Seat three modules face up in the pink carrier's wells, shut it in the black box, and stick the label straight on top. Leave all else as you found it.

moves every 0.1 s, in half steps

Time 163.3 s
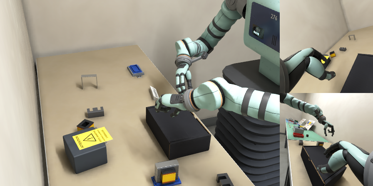C532 R539653504522581445444465425035t513514605i517562605m504560605e573648608 L513641450480590539595527486021t513484605i513438605m505464562e608604394

R473484592499500502500t500505500i500496500m500495500 L421512519478470516500t500497500i500503500
R475486586496502505500t500505500i500496500m500495500 L430514517480470517500t500496500
R481488568495504504500t500505500i500496500m500495500 L437516518480470517500t500494499i500506499
R490492547495502504500t500505500i500496500m500495500 L442520517480470517500t500499500i500502500
R495494526t500505500i500496500m500495500 L446520515481470518500t500496499i500504499
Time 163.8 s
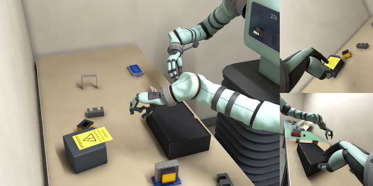C532 R533649524519579442444461427022t513520605i517556605m504553605e577637626 L493646454460591513592539505015t513480604i513442605m505464562e594620409

R497496510t500505500i500496500m500495500 L450520513482470517500t501492499i501508499m500500498
Rt500505500i500496500m500495500 L456522512482470517500t500500501i500499500m500499500
Rt500505500i500496500m500495500 L460522513483470520500t500502501m500500501
Rt500505500i500496500m500495500 L462526511484470521500
Rt500505500i500496500m500495500 L463530513486470519500
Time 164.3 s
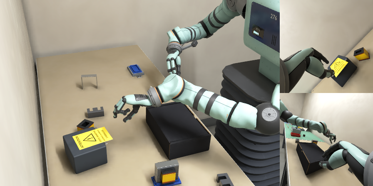C532 R532649525519579442444460427008t513527605i517551605m504545606e577636627 L479651456446583487580556522014t513479605i513442605m505464562e586631429

Rt500506500i500496500 L469534512488472519500
Rt500506500i500495500 L473538510490474520500
Rt500506500i500495500 L482534507491478518500
Rt499505500i500495500 L495524504495486514500
Rt500503499i500499499m500499499 L502514501498492506500
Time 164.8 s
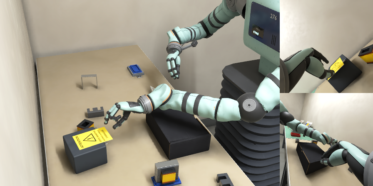C532 R532649526519579442444460427000t513534605i517545606m504542606e577636627 L472659459438571468564570532015t513480605i513441605m505464563e581634447

Rt500508497i500495498m500497499
Rm500498499
Rt500505498i500497499
Rt500504499
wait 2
R505498496 L504498495
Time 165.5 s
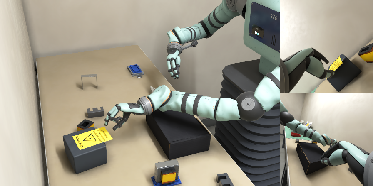C532 R532649525519579442444460427000t513536605i518544605m504541605e577636627 L472660459438571467563570533015t513480605i513441605m505464563e581635448

hold
hold
hold
L500500497500498503500
L496504495
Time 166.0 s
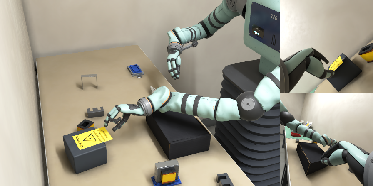C532 R532649525519579442444460427000t513536605i518544605m504541605e578637627 L471661458437571467562571533015t513480605i513441605m505464563e581634449

L492510494
L487516490
L487514490
L490510493t500496499i500501500
L495504494i500504500
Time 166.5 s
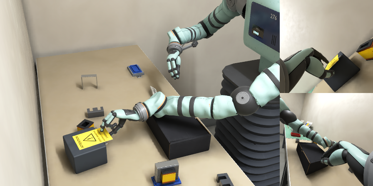C532 R532649525519579442444460427000t513536605i518544605m504541605e578637627 L468665456437570467562571533014t513479604i513441605m505464563e578632452

L498498496t500496500
Lt499500500i499500500
L502494497t500496499i500503499m500500499
Lt500499500i500501500m500499500
L503496500t500496500i500504500
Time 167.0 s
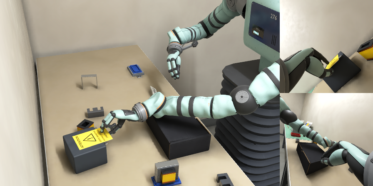C532 R532649525519579442444460427000t513536605i518544605m504541605e578637627 L467665456437571467562571533008t513475604i513445605m505463562e577631452

hold
Lt500497500i500503500
Lt500496500i500504500
hold
Lt500497500i500504500
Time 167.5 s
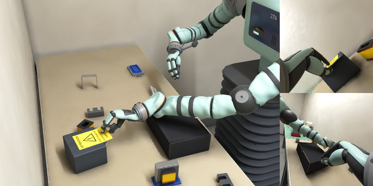C532 R532649525519579442444460427000t513536605i518544605m504541605e578637627 L467665456437571467562571533002t513470604i513450605m505463563e577631452

Lt500496500i501504500m500501500
Li501504500
Lt500496500i501504500
Lt500496500i500499500
Lt500495500
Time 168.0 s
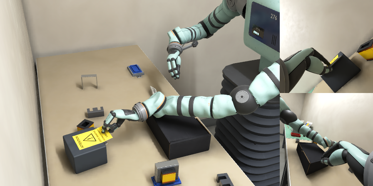C532 R532649525519579442444460427000t513536605i518544605m504541605e578637627 L467665456437570467562571533000t513468605i514452606m505464563e577631452

Lt500496498i500505498
Lt501491496i502513496m500500498
Lt502487494i503518493m500500497
Li503518493
Lt501487495m500500497
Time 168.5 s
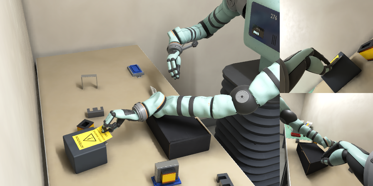C532 R532649525519579442444460427000t513536605i518544605m504541605e577637626 L467665456437570466562571533000t514465603i516454605m505464560e577631452

Li501516493m500500497
hold
Lt500488495m500500497
hold
L502500501t500488495m500500497
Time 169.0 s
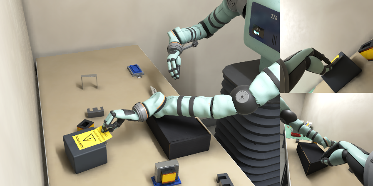C532 R532649525519579442444460427000t513536605i518544605m504541605e577637626 L467665455437570466562571533000t514464603i518454606m505464556e577631452

L500496500
L497492500
L491484496t501488495m500499498
L485474494501500498500
L478464489
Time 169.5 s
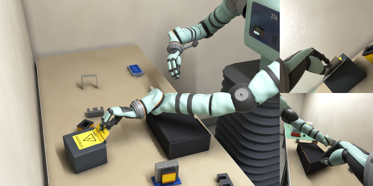C532 R532649525519579442444460427000t513536605i518544605m504541605e577637626 L465661454438571466562571534000t514464603i518456605m505463553e575629452

L477458488
L475448486
L475444486t503489495i498514493
L475440486
L476434485t504495499i497509496
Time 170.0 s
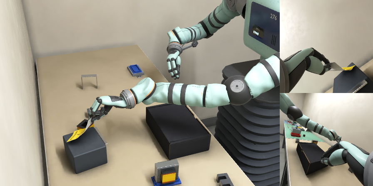C532 R532649525519579442444460427000t513536605i518544605m504541605e578637627 L457647451438571467562571534000t512462602i517457604m505463553e570622451

L481432486t506495498e481464488
L487434488t507494498i500508496
L492448491t508492497
L498462496i501508497
L501480498t507491497
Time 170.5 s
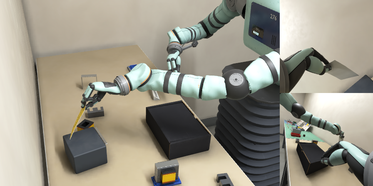C532 R532649525519579442444460427000t513536605i518544605m504541605e577637627 L454634449438571467562570534000t512464603i514457604m505463553e567615449

Li501509496
hold
Lt506490496
L504496498t506489496i502510496 B499500500
B490500500
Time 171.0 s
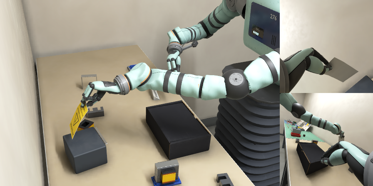C532 R532650525519579442444461427000t513536605i518544605m504541605e578637627 L454634449438571467562570534000t514464603i514456605m505463553e567615449

Lt505488495 B476500500
Li502512495 B466500500
Li501513494 B465500500
Lt504488495i501514494 B475500500
R495500496500502500500 Li501514493
